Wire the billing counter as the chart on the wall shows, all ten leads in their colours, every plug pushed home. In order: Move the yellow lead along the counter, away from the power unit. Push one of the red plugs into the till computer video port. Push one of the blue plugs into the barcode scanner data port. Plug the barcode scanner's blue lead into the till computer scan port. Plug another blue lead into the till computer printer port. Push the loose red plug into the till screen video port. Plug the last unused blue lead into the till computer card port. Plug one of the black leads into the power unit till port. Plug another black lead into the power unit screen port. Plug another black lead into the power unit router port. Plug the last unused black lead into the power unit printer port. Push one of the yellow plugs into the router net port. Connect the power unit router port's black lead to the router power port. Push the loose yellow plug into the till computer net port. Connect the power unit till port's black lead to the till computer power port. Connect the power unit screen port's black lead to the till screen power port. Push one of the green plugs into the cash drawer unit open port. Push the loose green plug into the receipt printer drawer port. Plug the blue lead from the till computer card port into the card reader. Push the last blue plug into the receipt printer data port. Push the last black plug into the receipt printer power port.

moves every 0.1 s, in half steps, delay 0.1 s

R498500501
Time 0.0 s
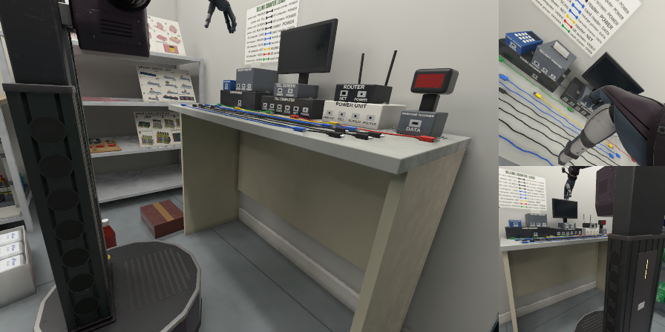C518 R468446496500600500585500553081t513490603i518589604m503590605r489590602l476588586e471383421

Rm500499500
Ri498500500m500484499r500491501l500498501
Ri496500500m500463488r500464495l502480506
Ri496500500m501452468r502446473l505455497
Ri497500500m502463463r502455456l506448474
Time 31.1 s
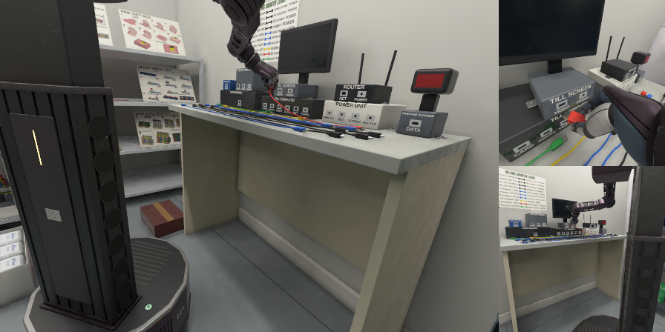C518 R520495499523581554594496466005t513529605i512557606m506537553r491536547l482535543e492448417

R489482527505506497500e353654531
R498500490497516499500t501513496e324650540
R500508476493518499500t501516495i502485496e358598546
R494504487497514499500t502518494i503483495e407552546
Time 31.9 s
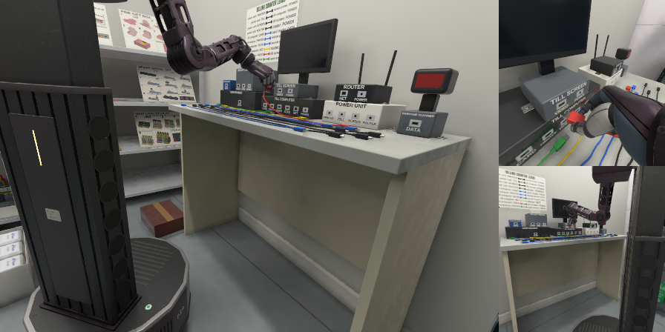C518 R518497501533581548584497447006t513529606i512557606m506538552r491536547l482535543e452480433

R504552489496542506500t502519493i503481494e451502574
R506554489496540506500t502521492i504479493e461494571
R508550494496536506500t502522491i504478492e474488567
R515544504497526504500i503478492e489484562
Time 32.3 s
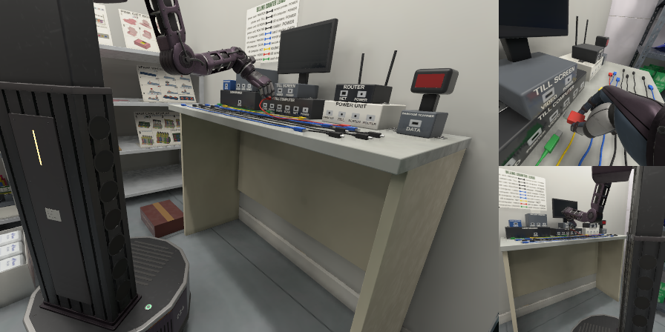C518 R519507498540584536567499426006t513529605i514557606m506538552r491536547l482535543e442481448

R520532510499516503500e503486549
R519522513
R513510509
R507504506t503517494i502484495
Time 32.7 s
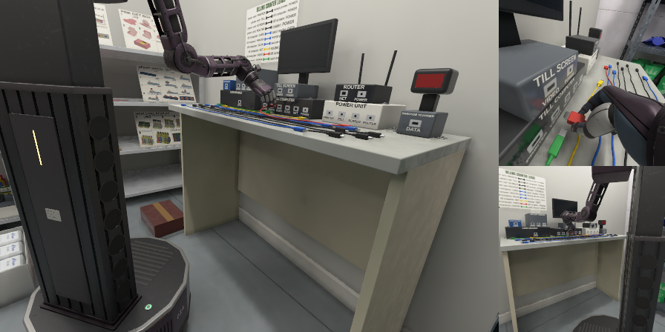C518 R524513501542585531560500420006t512529605i512556606m506538552r491536547l482535543e442478458

Rt503512496i502488497
Rt502513496
Rm500499501
hold
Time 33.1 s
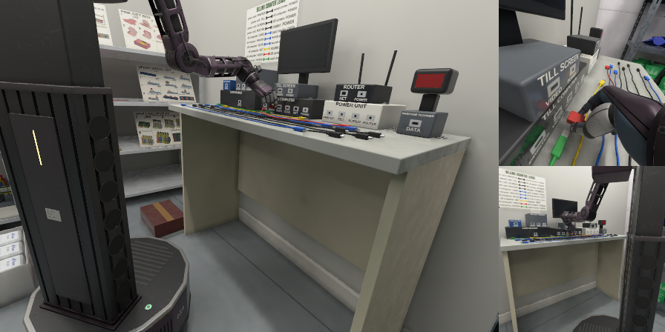C518 R524514501542585531560500420007t514528605i513557606m506538552r491536547l482535543e442478458

hold
hold
R502498504497496499500
R504498509494494501500
R507496510
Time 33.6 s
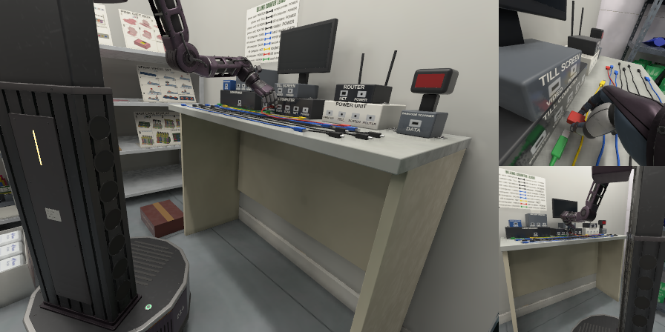C518 R525513502542586531561498421006t514528605i513557606m506537553r491536547l482535543e443477459

R506498508
R508498507500502500500
R508498507500504500500
R506498508500508500500
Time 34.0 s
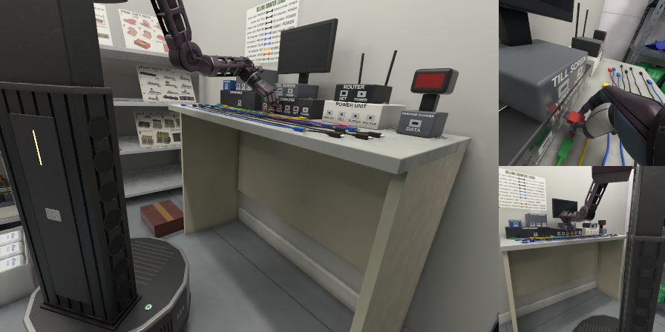C518 R526513503541586530561498421006t513528605i513557606m506537553r491536547l482535543e445476460

R505498506502508499500t501514496i502487497
R505498506502506499500t502516495i502485496
Rt503517494i503483495
R504498505500502500500t504519494i503481494
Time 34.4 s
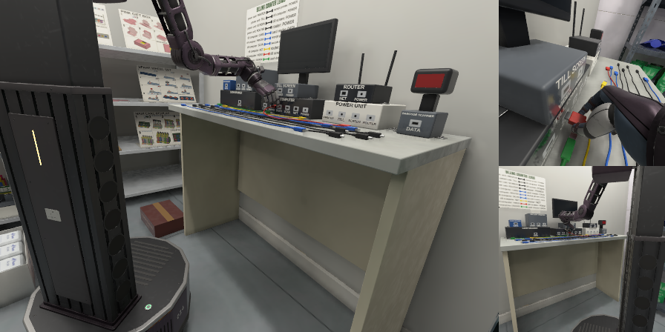C518 R527513504542586528557498418006t510529605i512557606m506537553r491536547l482535543e446475463

Rt506521493i503480493
Rt507522492i504479493
Rm500501499
hold
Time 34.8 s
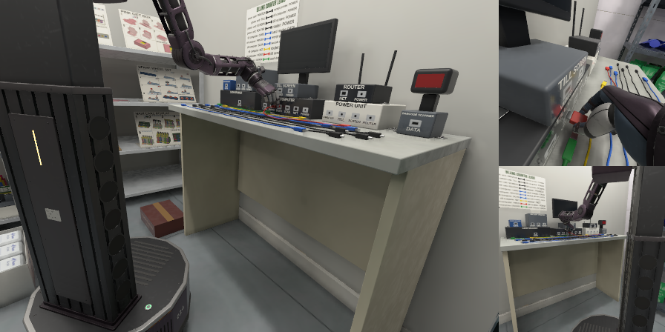C518 R527513504542586527557498418003t510531605i514555606m506537553r491536547l482535543e446475463

hold
hold
hold
R496500497499492498500t508520492
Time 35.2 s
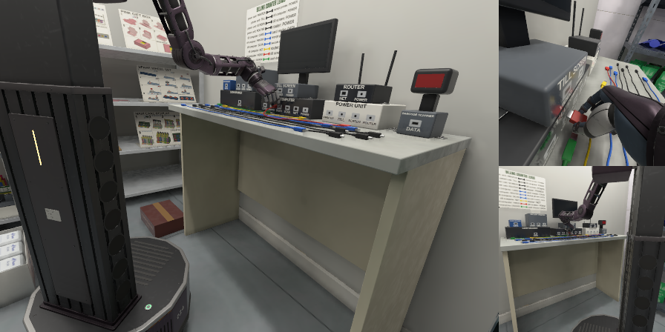C518 R527513504542586527557498418003t510531605i515555606m506538552r491536547l482535543e446475463

R492500493499486498500
R487500491
R484498490t505517494i500482494
R485498492t502512496i499487496
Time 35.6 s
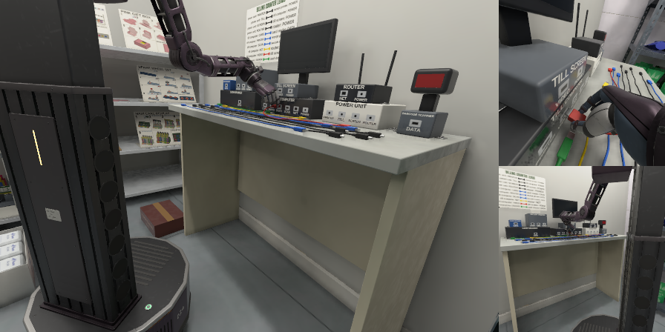C518 R525513502541586530562498421003t516531605i514555606m506538552r491536547l482535543e444477460

R490498493t500510497i500489497
Rt498510497m500499501
hold
hold
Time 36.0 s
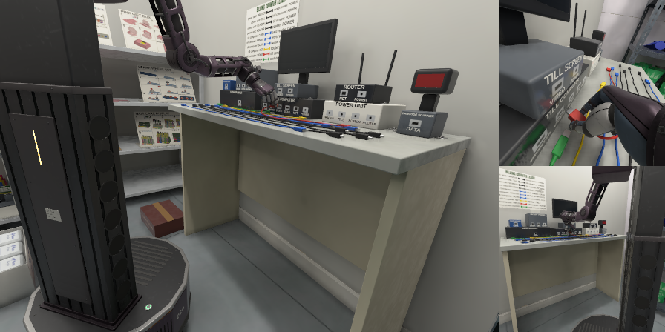C518 R524513502541586530561498421004t516530605i512556606m506538553r491536547l482535543e443477459

hold
hold
hold
hold
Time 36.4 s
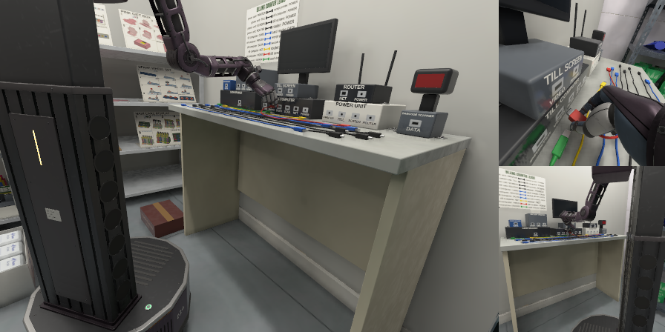C518 R524513502541586529561498421004t515530605i512555606m506537553r491536547l482535543e443477459

hold
hold
hold
hold
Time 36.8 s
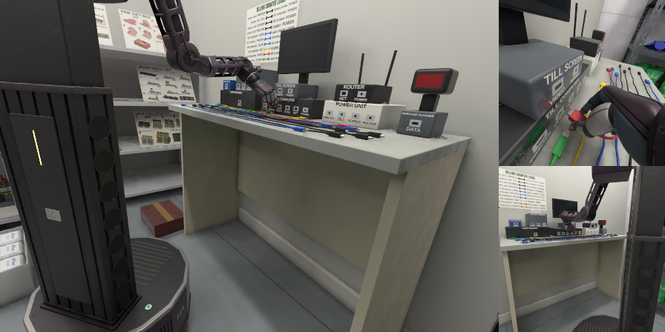C518 R524513502541586530561498421004t515530605i512555606m506537553r491536547l482535543e443477459

Rt499511497
hold
R498500501501496502500
R498498501499492503500
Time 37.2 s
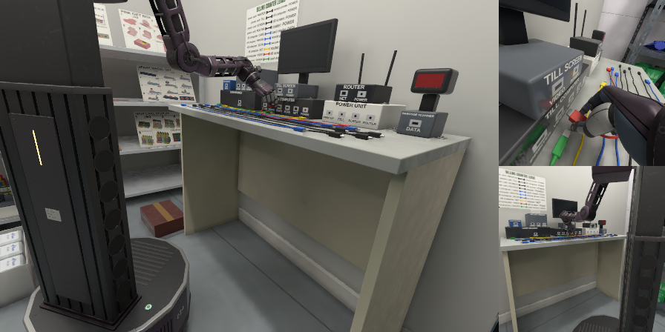C518 R524513502541586530562498422004t513530606i512555606m506537553r491536547l482535543e443477459

R500498500494484507500
R500498500491476513500
R500498500490470516500
R500498500488466517500
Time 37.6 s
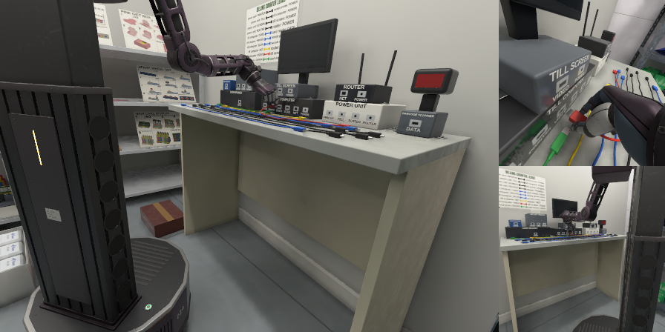C518 R524514502532590530571499429004t513530606i512555606m506537553r491536547l482535543e444478457

R501498502489470514500
R501498502492478511500
R500498500496488506500
R497498499500494504500
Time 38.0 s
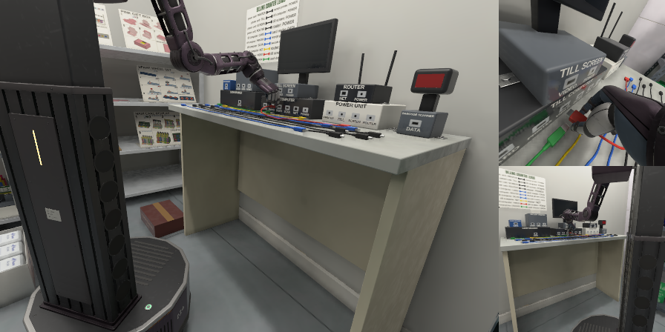C518 R524514502518594529582501443004t513530606i512555606m506537553r491536547l482535543e447478455

R497498499
hold
hold
hold
hold
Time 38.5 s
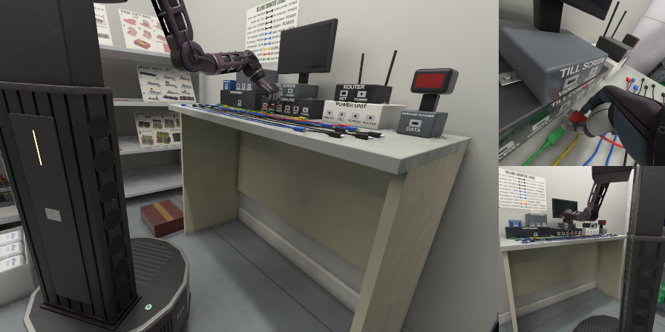C518 R524514502517594529583503444004t513530606i512555606m506537553r491536547l482535543e448478454

hold
hold
hold
R501500502500508496500
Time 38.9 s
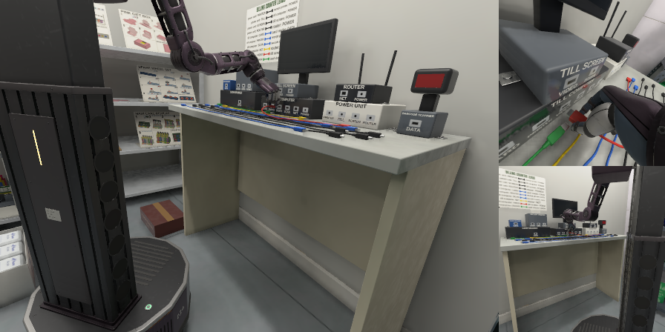C518 R524514502517594529583503444004t513530606i512555606m506537553r491536547l482535543e448478454

R501500502503518492500
R502500504505524491500
R502502504506524493500t502512496
R504500505504516494500
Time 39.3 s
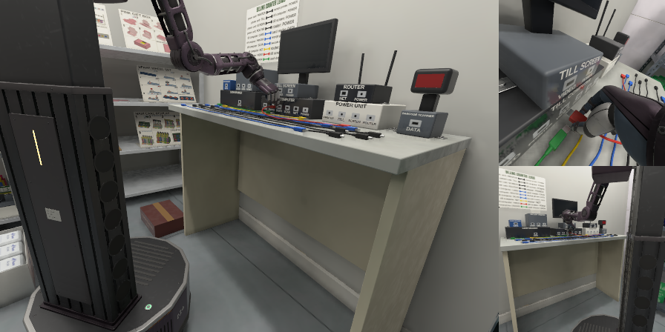C518 R525514502524593529576500435004t513530606i512555606m506537553r491536547l482535543e447477457

R507500506
R510498507501504497500
R509498509500504500500
R506498508500508500500
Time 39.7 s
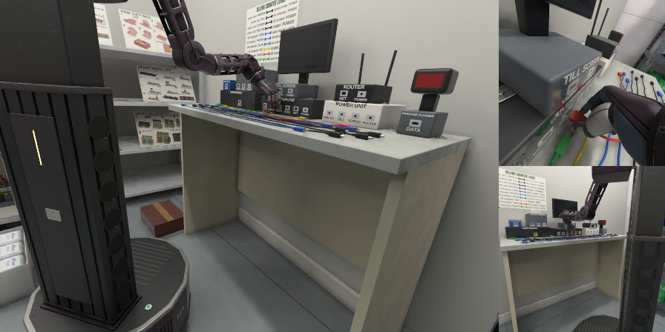C518 R527514504528592529572500431004t513530605i512556606m506537553r491536547l482535543e448476460

R503498507500508500500i502488496
R505498506500506500500t503514496i502486496
R504498505500504500500t504516495i503483495
Rt504518494i503482495
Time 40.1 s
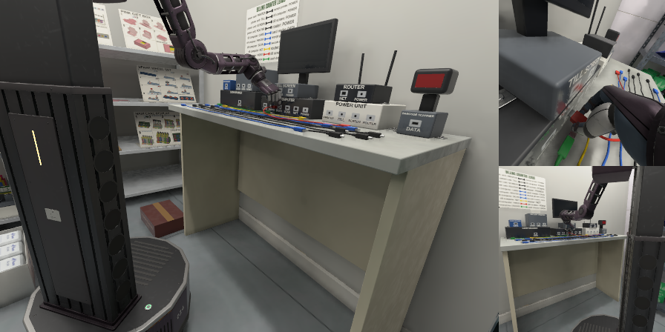C518 R527514504528592527569500427005t512529605i512556606m506537553r491536547l482535543e449474462

Rt505520492i503480493
Rt505522491i504479492
hold
Ri504479493
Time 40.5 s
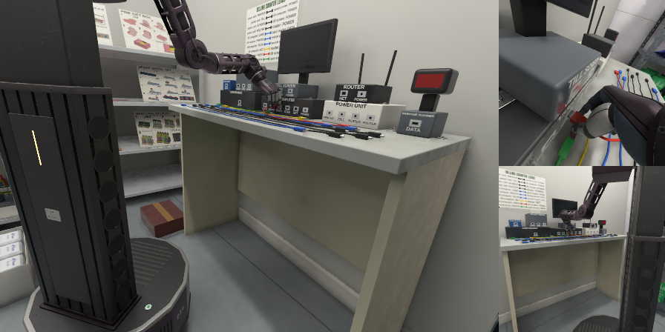C518 R527514504529592527568500427006t512529605i513557606m506537553r491536547l482535543e449474463

hold
hold
R504500509
R507500510502500499500
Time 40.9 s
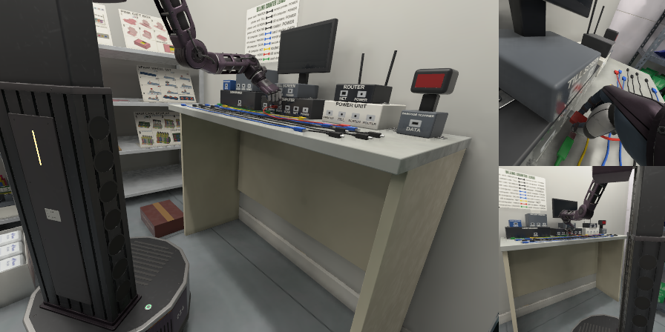C518 R527514504529592527568500427006t512529605i513557606m506537553r491536547l482535543e449474463

hold
hold
Rt507522492m500501499
hold
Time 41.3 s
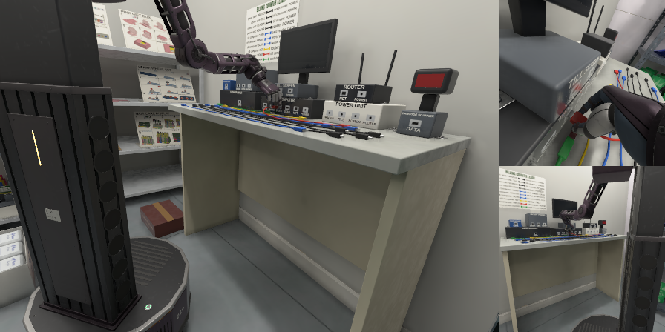C518 R528514504529592527567500426006t511529605i513557606m506537553r491536547l482535543e449474463

hold
R499498503501492497500
R494498496501484497500
R488500493
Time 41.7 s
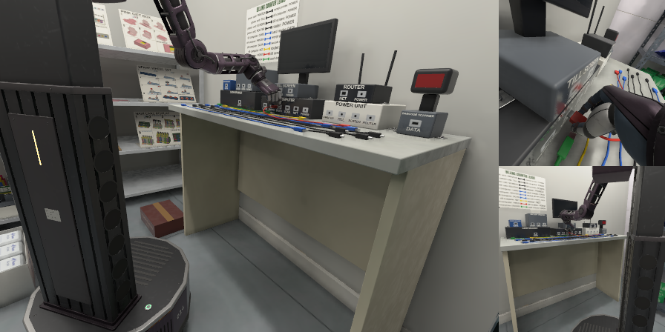C518 R527514504529592527569500428006t513529605i513557606m506538552r491536547l482535543e449474462

R485500492500492500500
R486500493t502519493i501480493
R491498495t501513496i500485496
R494498496t500512497i500487497
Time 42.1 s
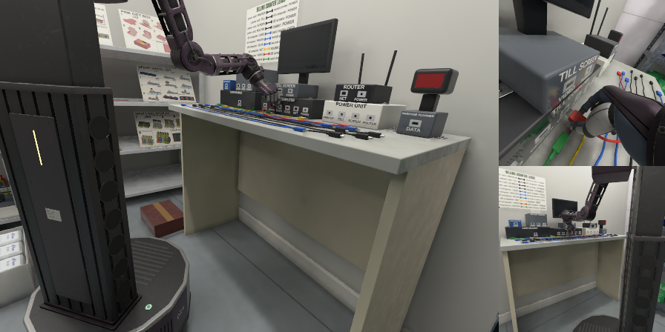C518 R525514503527592529573500431006t515529606i513557606m506538552r491536547l482535543e446477459

Rm500499501
hold
Rt501513496
hold
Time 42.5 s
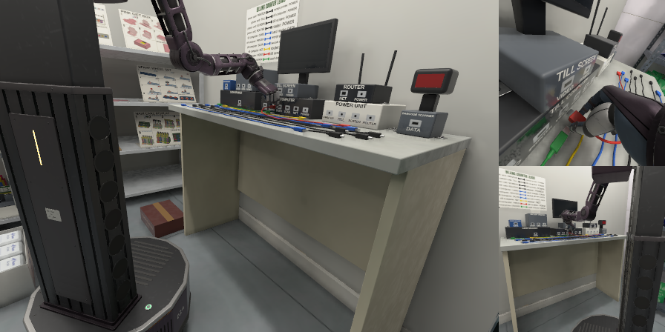C518 R525514502527592529573500431007t515528606i512557606m506537553r491536547l482535543e446477458

hold
R494496496
R486494489
R477488469503498496500
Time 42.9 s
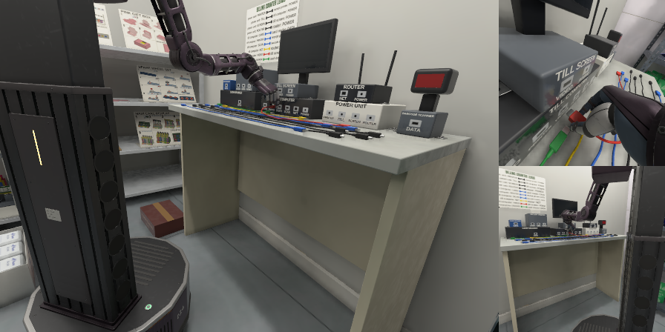C518 R524514501527592529573500431006t515528606i512558606m506537553r491536547l482535543e445477458

R475484452506496495500t500512496
R495490443509494491500e483520435
R523500450512492488500
R546516472512492488500
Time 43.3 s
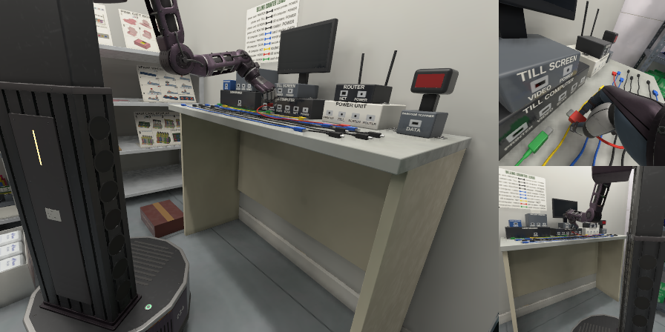C518 R522512493530589534575500434006t514528606i512558606m506537553r491536547l482535543e441481450

R552528493511494490500
R537534503508496494500t500513496i502486496e535494486
R517534503t500515495i502484495e530496479
R503526501t501517494i503482494e522498481
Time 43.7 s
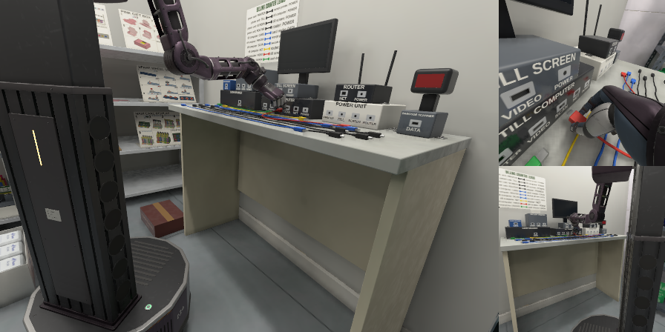C518 R531518492533585541577500437006t513528606i512557606m506537553r491536547l482535543e447480443

R498516501t501515495i503484495e516498488
R498508501t501513496i502487497
Ri502488497
hold
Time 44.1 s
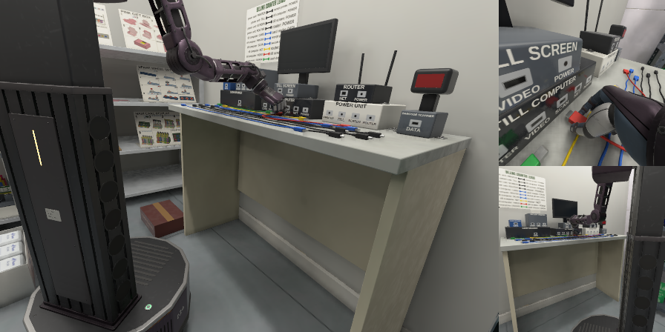C518 R531520492534585541577500437007t513528606i513557606m506537553r491536547l482535543e449480441

R497500499t500513496
hold
hold
Rt500508498i501492498
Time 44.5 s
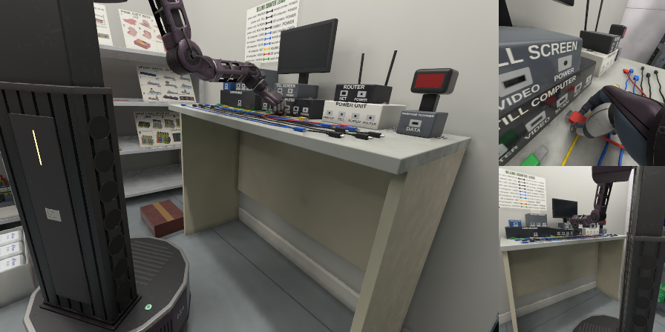C518 R531520492533585541577500437007t514528606i513557606m506537553r491536547l482535543e449480441

Rt500501500i500499500
Rt500498500i500502500
Rt500496500i500504500
Rt500489499i501507499m500500501r500499501l500500501
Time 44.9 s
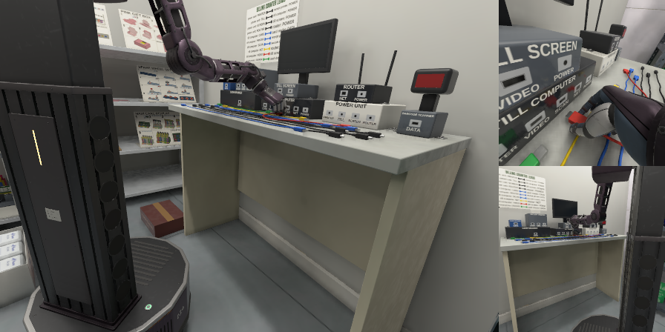C518 R531520492533585541577500437010t514526606i512559606m506537553r491536547l482535543e449480441

Rt499486498i500509499m500499505r500500503l500499503
Ri500504499m500500505r500499503
Rt499497499i500499500m499500505r501498504l501499505
R498496501i500496500m499500505r500499505l500500503
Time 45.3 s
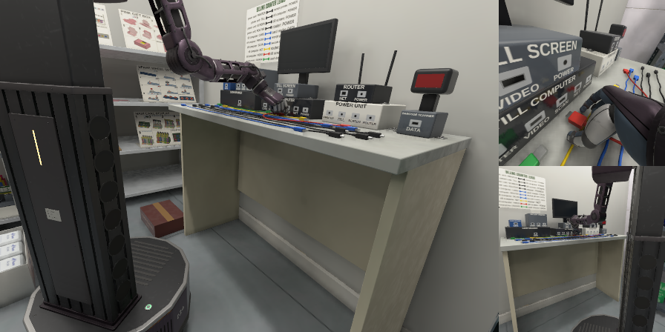C518 R531520492533585541577500437025t513513604i513566605m506537558r491535550l481534546e449480441

R498490501t500503500r500499504e508498494
R496484495l500500501e512498483
R490476487m500500501r500500502e508500470
R484474481e499504470
